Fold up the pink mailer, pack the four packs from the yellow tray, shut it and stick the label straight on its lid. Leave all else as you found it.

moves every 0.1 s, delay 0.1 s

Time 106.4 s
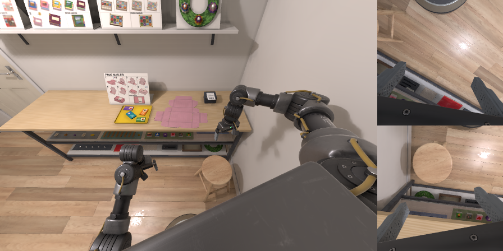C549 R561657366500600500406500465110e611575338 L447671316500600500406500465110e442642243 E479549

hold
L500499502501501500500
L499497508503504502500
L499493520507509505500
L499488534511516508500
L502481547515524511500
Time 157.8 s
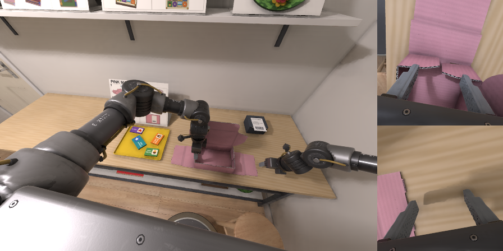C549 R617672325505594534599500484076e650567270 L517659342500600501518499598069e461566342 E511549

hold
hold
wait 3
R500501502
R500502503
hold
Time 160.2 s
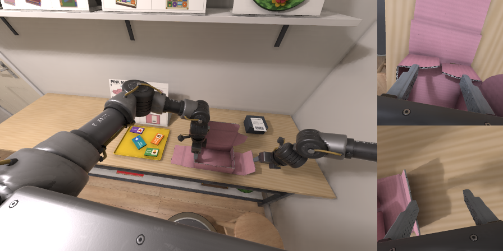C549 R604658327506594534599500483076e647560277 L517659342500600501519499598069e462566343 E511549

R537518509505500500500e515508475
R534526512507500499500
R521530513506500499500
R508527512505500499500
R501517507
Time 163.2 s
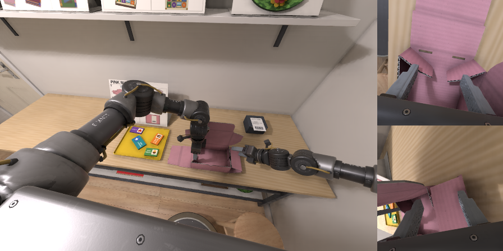C549 R569659342458573554581557485052e645577275 L515659341498600500518500598072e461567343 E511549

R481519502493498468481e453487562
R493521502495499474500e454494549
R505518502496500478494 L503508500
R508519500496500477500
R508519500496500475496
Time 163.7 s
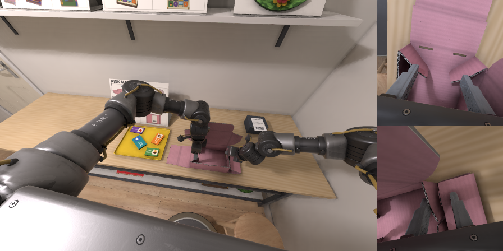C549 R566667342496589546598513483031e624573299 L516659341499600500517500598069e462567343 E511549

R504513502497500484500
R504506502499500495484
R506502501501500505500
R511501500502501509483
R512500501502501509500
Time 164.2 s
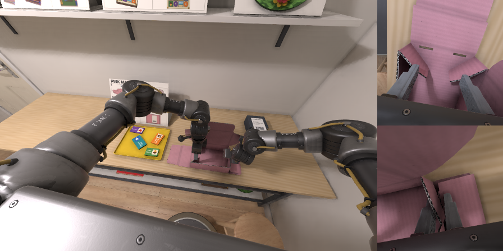C549 R566670341501589545598508483006e620575301 L518659341501600500517500598068e462566342 E511549

R512499502501501505500
R510498503500501497500
R508497504499501489500
R507497504500501490500
R508497504
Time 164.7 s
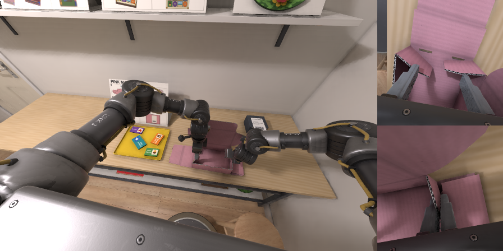C549 R567669341506590543599501485003e618574302 L518659341501600500516500599069e462566342 E511549

hold
hold
hold
hold
R504499504 L497508499
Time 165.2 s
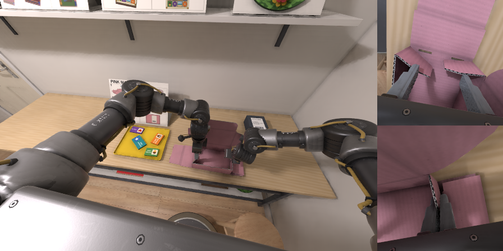C549 R567669340506590543599501485003e617574303 L517659341501600500516500599069e461566342 E511549

R501500502 L497505500500501502505
R500500502 L494505500500502501500
R501500501 L492505501501503501500
L492508501
R502500501501500499522 L495512499
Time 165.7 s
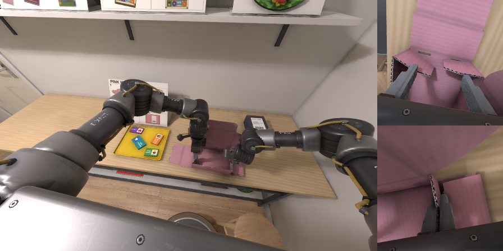C549 R566669340507590544599500483002e616574303 L516658342500600500518500598073e460566342 E511549

hold
L496512498
R504502501501501499500
R502499501
R499486497e499488504
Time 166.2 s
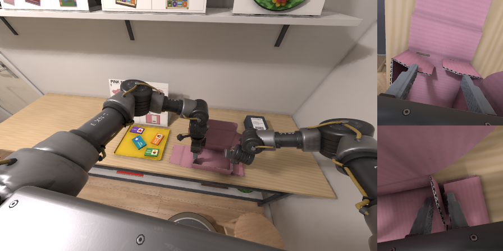C549 R567669340508589545598500482024e615574303 L515659342500600500518500598072e460566343 E511549

R498472494
R498463493
R502462493500500501540
R516470493500500504540
R530479493501500508540 L496512498500501501500
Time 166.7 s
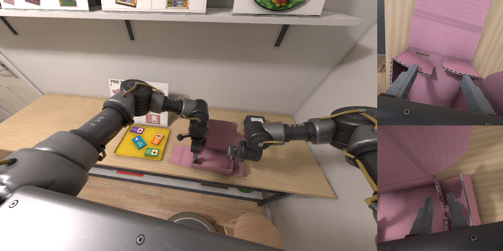C549 R569652336506589545598503482025e621563303 L516659342501600500519500598072e460566342 E511549

R541489492502501511540
R546496492503501513536
R547503493502500513500e561507427
R545508496503500513500e547508430
R539519498503500512500e532514441
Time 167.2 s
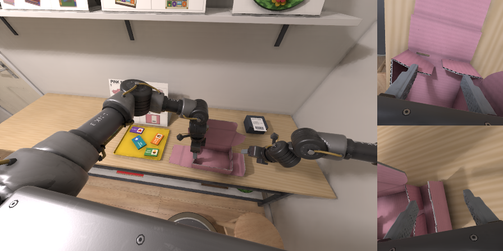C549 R591651332488586549595524482076e650564271 L515658342500600500519500598072e460566343 E511549

R534530500502500511500e518519457
R530537502501500510500e509520471
R527538503502500509500e504518481
R521532503502500507500
R516525502501500505500
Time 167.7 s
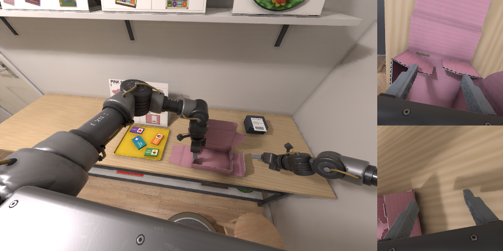C549 R606667332474582551590540483076e655573257 L516659342500600500519500598072e460566343 E511549

R508514502500500503500
hold
L497512498
hold
hold
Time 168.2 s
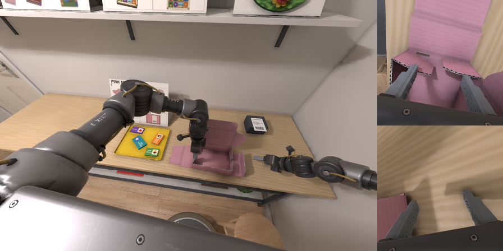C549 R608669333472581552589542483073e656574256 L516659342501600500519500598072e460566343 E511549

R493498501497499503527
R483486502495498505500
R472473503493497507500
R467467502492496507500
R460474504491494507500
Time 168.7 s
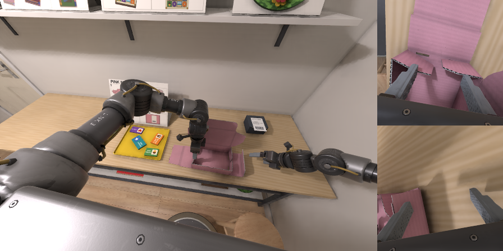C549 R598660333463582544586548482100e655570260 L515659342500600501519499598072e460566343 E511549

R456488507490494507500
R455506509492495506500e480505536
R459519509494496504500
R466524507
R475522505
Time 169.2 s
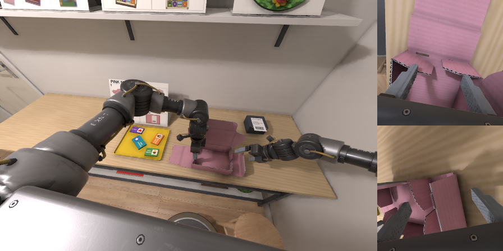C549 R577662336453583531583553483100e646573275 L515659342500600501519499598072e460566343 E511549

R482514504
R486505504
R488499504
R486495504
R486490505502501501500
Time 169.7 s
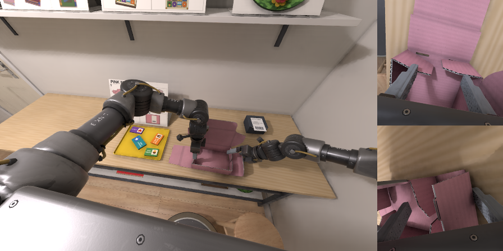C549 R570665338454583531583553483101e642576280 L515659342500600501519499598072e460566343 E511549

R488485506505503502495
R490482506509505505500
R492482505511507509489
R493484504514509512500
R494486504514510513500
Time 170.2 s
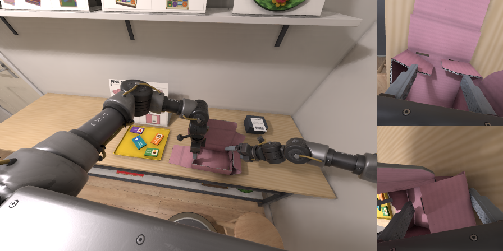C549 R566656340450572548575564484090e646579272 L515659342500600501519499598072e460566343 E511549

R497492503510507509500
hold
hold
R499500502
hold
R497502502500500501492
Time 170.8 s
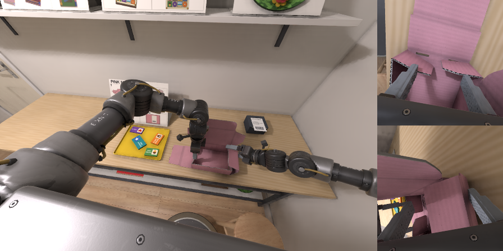C549 R565654340448563557569570486090e648583267 L515659342500600501519499598072e460566343 E511549

R494503502500500502500
R493506502500500501476
R495509502499499499500
R497512502498500492488e493497514
R498512501496500481500
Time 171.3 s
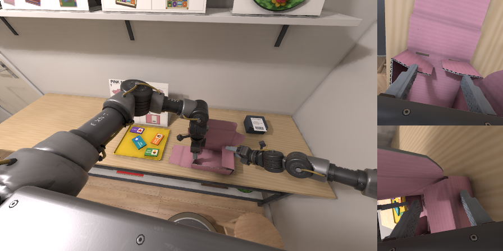C549 R563657340448564557570570486059e645584270 L515659342500600501519499598072e460566343 E511549

R496514501494500472494
R495516502493500467500
R498518502493500468490
R503518502495500474482
R503519502495500478490
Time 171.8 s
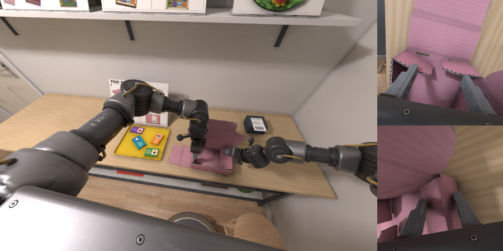C549 R563664340485586549594528481036e629578293 L515659342500600501519499598073e460566343 E511549

R501520501494500476496
R501516502496500479496e446500534
R500510502e473502516
R502505502500500501490e504502497
R504502501501501509490
